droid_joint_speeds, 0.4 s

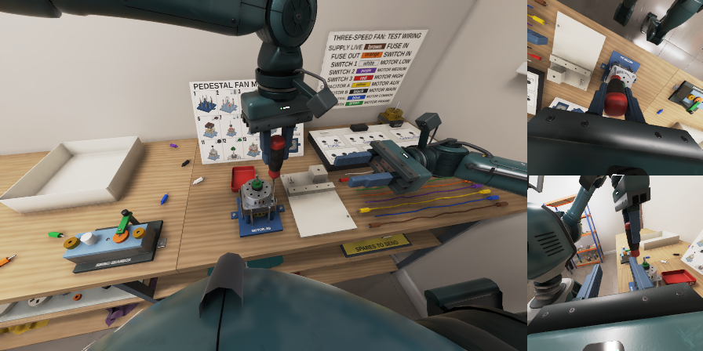R joints 90 92 -106 119 -1 63 -105, 325 -215 240, 0 100 0, 100 0 0, 48. L joints 128 -1 -107 85 130 -79 89, 381 -83 253, 0 -1 -100, -21 98 0, 29. Torso joints 383. Base. Head -10 45. Camera 109 -13 473, 70 -12 -71, -17 -99 0

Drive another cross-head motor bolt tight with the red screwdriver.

[0.00, 0.00, 0.00, 0.00, 0.00, 0.00, -0.01, 0.56, -0.27, 0.07, 0.30, 0.02, -0.33, -0.23, -1.96, 1.00, 0.003, 0.000, 0.000, 0.000, 0.00, 0.00]
